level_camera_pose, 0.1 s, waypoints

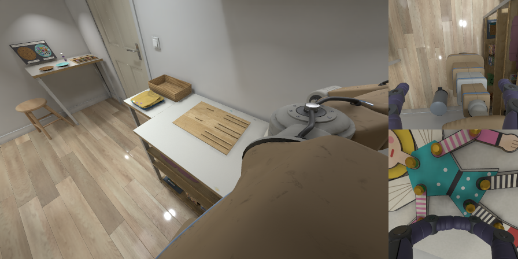R 452 542 388, 0 100 1, -22 1 -98, 0, tips 0 -5 129, 0 4 129. L -374 172 41, 0 100 0, 64 0 77, 126, tips 0 75 146, 0 -74 147. Base. Head -50 45. Camera 583, 0 71 71, 100 0 0
R613635347500600501478501402000t500500500i500500500 L406543260500600500564500577126t500500500i500500500 B500500500 E500500

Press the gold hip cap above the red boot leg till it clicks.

R614638341500600499478499402000t500513489i500478482 L407543261 B499500500 E501500
